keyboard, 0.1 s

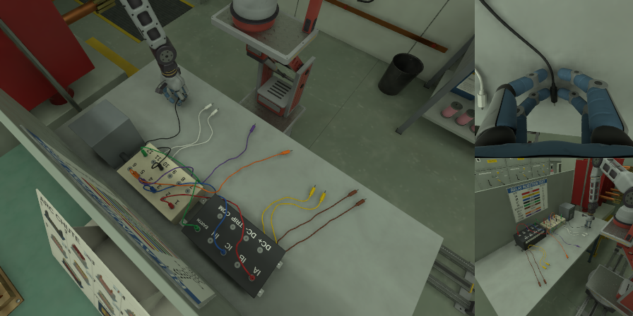R -250 818 703, -1 100 -1, -89 0 46, 15, tips 18 -17 144, 18 14 144, -18 14 144, -18 -15 144. Base. Camera 830, 1 89 45, 100 -1 0

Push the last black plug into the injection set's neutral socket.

> x15 thumb 0 1 -1 index 0 -1 -1 middle 0 -1 -1 ring 0 2 -1
